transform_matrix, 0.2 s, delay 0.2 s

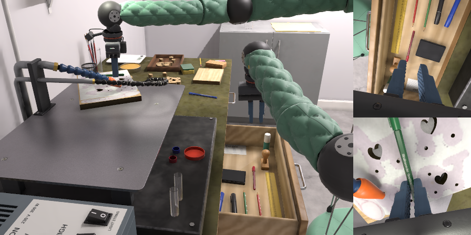R 1049 40 963, 3 1 -100, 27 -96 0, 8. L 542 151 865, -7 -1 -100, 100 0 -7, 20. Camera 620 1138 1356, 16 -88 -45, -98 -17 -2
right matrix: 0.961 0.275 0.032 1.049 0.275 -0.961 0.008 0.040 0.033 0.001 -0.999 0.963; gripper: 0.008
left matrix: -0.001 0.997 -0.073 0.542 1.000 0.000 -0.008 0.151 -0.008 -0.073 -0.997 0.865; gripper: 0.020

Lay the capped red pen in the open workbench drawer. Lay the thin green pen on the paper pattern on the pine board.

right matrix: 0.961 0.274 0.032 1.049 0.274 -0.962 0.007 0.040 0.033 0.002 -0.999 0.962; gripper: 0.000
left matrix: 0.001 0.997 -0.073 0.542 1.000 -0.001 -0.007 0.150 -0.007 -0.073 -0.997 0.865
